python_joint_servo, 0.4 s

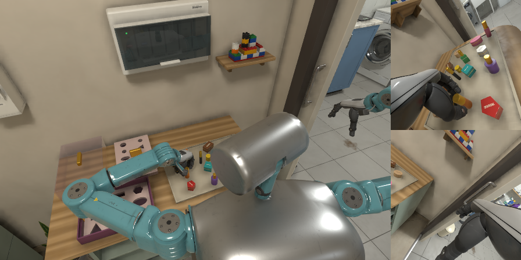R joints 133 96 -73 116 95 -97 20, 398 -463 255, 0 0 -100, 100 0 0, 96, tips 15 -12 123, 21 106 124, 4 106 125. L joints 98 61 -83 134 67 -62 37, 461 157 57, 0 0 -100, -77 64 0, 33, tips 15 -23 124, 24 -71 126, 7 -71 125. Torso joints 177. Base. Camera -146 208 826, 74 -12 -66, -19 -98 -3
right.servo_j([2.323, 1.683, -1.275, 2.016, 1.650, -1.697, 0.341])
right.gripper.move(0.096)
right.move_thumb(0.015, -0.012, 0.123)
right.move_index(0.021, 0.106, 0.124)
right.move_middle(0.004, 0.106, 0.125)
left.servo_j([1.708, 1.073, -1.445, 2.339, 1.174, -1.086, 0.647])
left.gripper.move(0.033)
left.move_thumb(0.015, -0.023, 0.124)
left.move_index(0.024, -0.071, 0.126)
left.move_middle(0.007, -0.071, 0.125)
torso.move(0.177)
base.move(0.000, 0.000, 0.000)

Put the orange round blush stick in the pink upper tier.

left.gripper.move(0.021)
left.move_thumb(0.015, -0.029, 0.124)
left.move_index(0.024, -0.064, 0.126)
left.move_middle(0.007, -0.065, 0.125)
